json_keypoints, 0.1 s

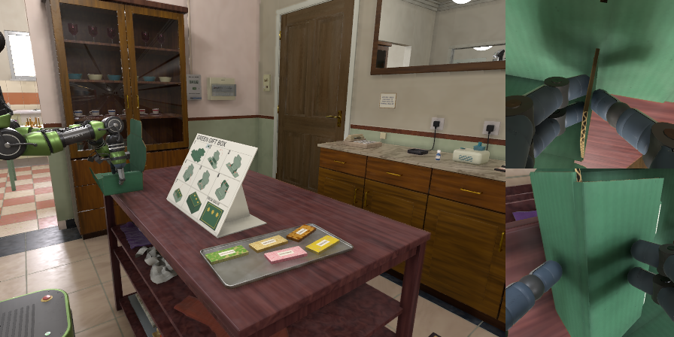R 487 -98 72, 6 53 -85, -6 85 52, 52, tips 0 -30 144, 12 39 145, -12 37 145. L 526 132 52, 49 -11 -86, 2 99 -12, 0, tips 0 8 145, 12 -7 147, -12 -7 146. Base. Camera 253 -1503 431, 54 81 -24, 84 -55 1
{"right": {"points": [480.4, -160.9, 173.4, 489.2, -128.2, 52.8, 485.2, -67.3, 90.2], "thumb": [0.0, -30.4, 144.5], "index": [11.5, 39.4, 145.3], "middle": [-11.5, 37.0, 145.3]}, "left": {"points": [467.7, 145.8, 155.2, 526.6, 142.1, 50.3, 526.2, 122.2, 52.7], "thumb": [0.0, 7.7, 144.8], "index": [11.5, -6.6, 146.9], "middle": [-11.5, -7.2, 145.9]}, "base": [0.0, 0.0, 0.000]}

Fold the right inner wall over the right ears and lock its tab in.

{"right": {"points": [482.7, -160.9, 171.5, 490.8, -119.6, 55.8, 487.6, -73.1, 85.3], "index": [11.5, 32.4, 146.3], "middle": [-11.5, 28.3, 145.6]}, "left": {"points": [469.9, 146.6, 153.9, 528.8, 143.2, 49.0, 528.4, 122.8, 51.4], "thumb": [0.0, -2.0, 141.2], "index": [11.5, 10.8, 137.2], "middle": [-11.5, 3.3, 142.1]}, "base": [0.0, 0.1, 0.000]}
